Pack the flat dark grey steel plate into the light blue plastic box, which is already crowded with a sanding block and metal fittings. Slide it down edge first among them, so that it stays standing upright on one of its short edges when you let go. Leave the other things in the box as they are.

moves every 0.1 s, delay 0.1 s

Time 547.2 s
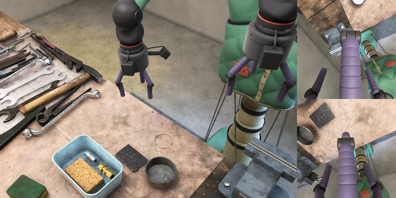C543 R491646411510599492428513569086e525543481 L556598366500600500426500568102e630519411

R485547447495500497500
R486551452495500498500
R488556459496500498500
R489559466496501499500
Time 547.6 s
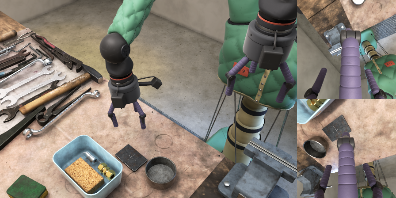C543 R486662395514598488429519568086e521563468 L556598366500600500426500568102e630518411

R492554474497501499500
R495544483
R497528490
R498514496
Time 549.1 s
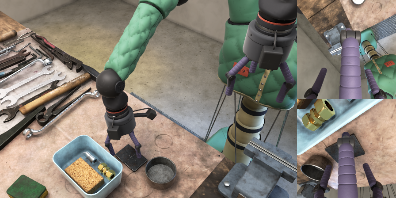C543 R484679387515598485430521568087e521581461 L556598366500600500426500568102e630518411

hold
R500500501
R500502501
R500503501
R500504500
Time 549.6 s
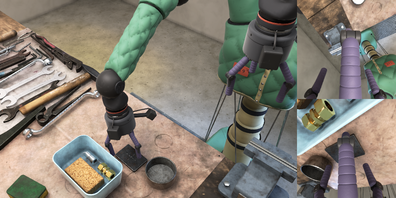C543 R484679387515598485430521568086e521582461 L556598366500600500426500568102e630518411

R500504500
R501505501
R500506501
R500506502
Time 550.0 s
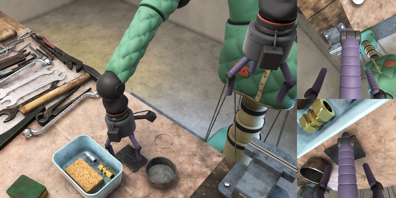C543 R484681387515598485430521568086e521584460 L556598366500600500426500568102e630518411

R500507502
R500506502
R501507501
R500506501
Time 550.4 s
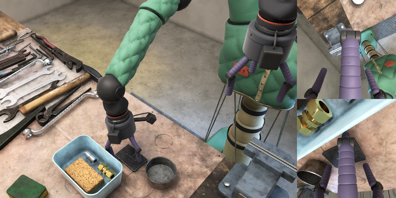C543 R484684387515598485430521568087e521586460 L556598366500600500426500568102e630518411

R500506501
R500506501
R500498502500500500497
hold
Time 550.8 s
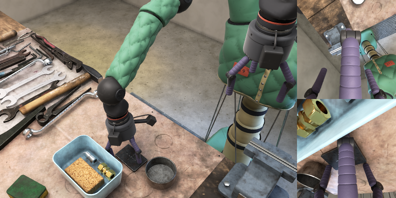C543 R484685387515598486430521568087e521587459 L556597367500600500426500568102e630518411

hold
hold
hold
R501499501
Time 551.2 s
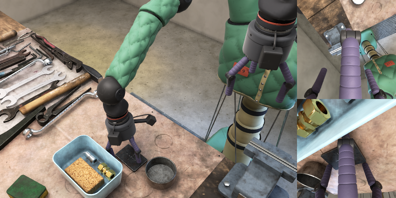C543 R484685387515598486430521568084e521586460 L556598366500600500426500568102e630519411

R501499501500500500484
R501498501
R501498501
hold
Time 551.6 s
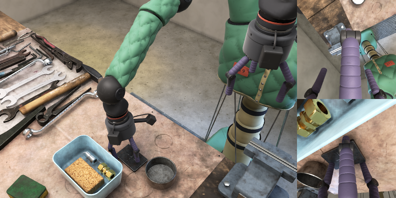C543 R484684387515598486430520568070e521586460 L556598367500600500426500568102e630518411

R501499501
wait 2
R501492501
R501484501
R501470500499500499500
R501458499498500499500
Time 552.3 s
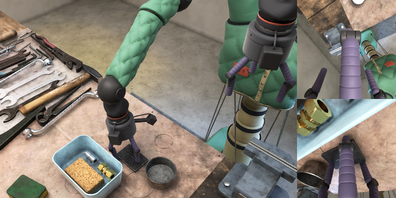C543 R484682387515598486430520568071e521583460 L556598366500600500426500568102e630518411

R503451499497501497500
R503447498495505496500
R501446497493513494507
R499446497491521493500
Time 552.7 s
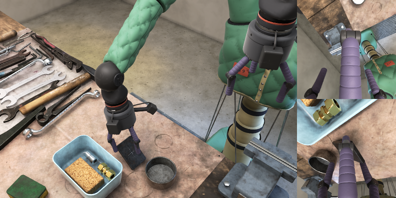C543 R485668386517597482432525569071e521572463 L556598366500600500426500568102e630518411

R497449499490528492500
R496452500489532493500
R494456500489533494500
R492460500489534495500
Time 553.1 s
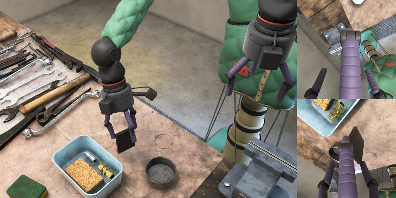C543 R484653385517593466457538582070e521559472 L556598366500600500426500568102e630518411

R488465498488533496500
R483471496487533497500
R478479492486533498500
R474486490485533499500
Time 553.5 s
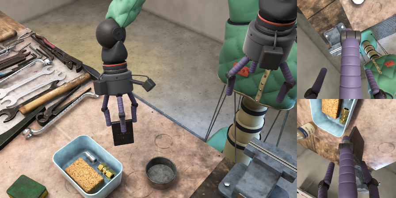C543 R480643383505587450490550586070e522550478 L556598366500600500426500568102e630519411

R471491487485533501500
R470494487486533502500
R473495488488529503500
R477495490490524503500
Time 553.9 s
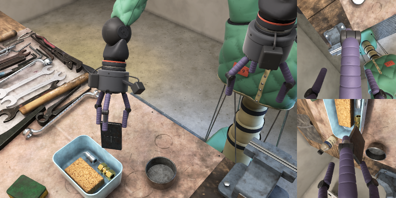C543 R471641379484578439520563575070e523550479 L556598366500600500426500568102e630519411

R481496492491520503500e507511495
R483496491492518503500e512519494
R484498491493518503500
R484499490494519503500
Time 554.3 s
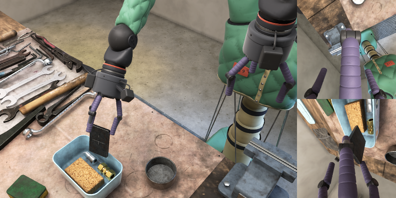C543 R465641376468572438534570563070e526555477 L556598366500600500426500568102e630518411

R482501491495520503500e522543487
R481510492502518499500e512539479
R482521492510514492490e499537469
R487526493514509488500e491533465
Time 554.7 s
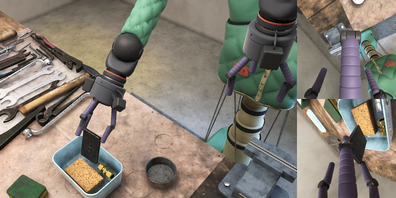C543 R459643372455570444544571554070e530567472 L556597366500600500426500568102e630518411

R492525495513505488500e490530469
R498517498509502491500
R500507500505500495500
hold
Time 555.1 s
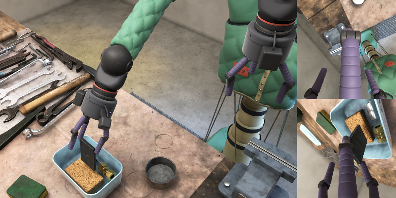C543 R456651370461582457556557560070e528574464 L556598366500600500426500568102e630518411

hold
hold
hold
hold
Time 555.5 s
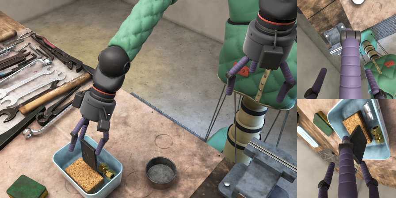C543 R457652370463583458556556561070e527574464 L556598366500600500426500568102e630518411

hold
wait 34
R500498502501500499500
R500500502502500498500
R500501502503501497500
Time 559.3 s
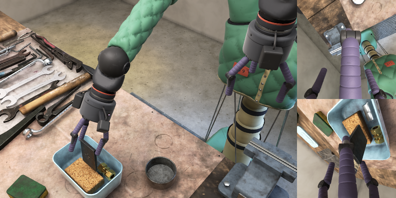C543 R456652370463584459556555562070e527575463 L556598366500600500426500568102e630518411

R500502502504501496500
R501503502504501496500
R501502502504500496500
R501502502504500497500
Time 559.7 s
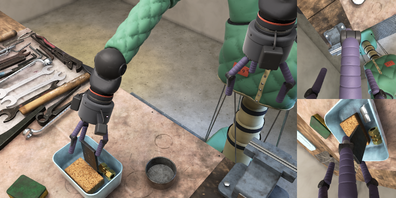C543 R456654370467587463559550563070e527577461 L556598366500600500426500568102e630518411

R500502502
R500503502
R500503502
R500502502
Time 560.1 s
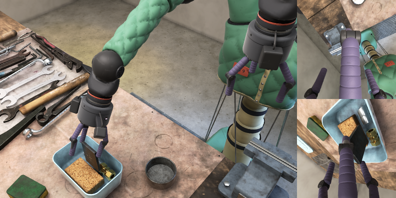C543 R456655370468588465560547565070e526579460 L556598366500600500426500568102e630518411

R501502502
R501502502
R501503502
R500503502
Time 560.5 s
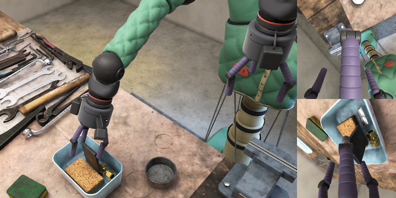C543 R457657370468588465560547565070e526580459 L556598366500600500426500568102e630518411

R500503501
R500502501
R500502501
R500502502
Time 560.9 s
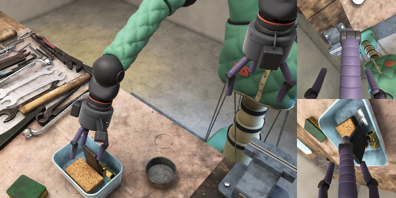C543 R456658370468588465560547565070e526582459 L556598366500600500426500568102e630518411

R500503502
R501504502
R501505502
R501505502
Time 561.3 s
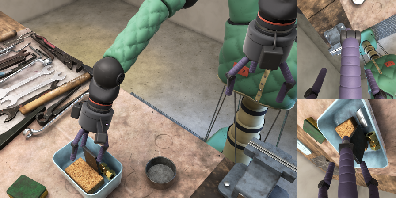C543 R456660370468588465560547565070e526583459 L556598366500600500426500568102e630518411

R500505502
R500504502
R500504502
R501504502
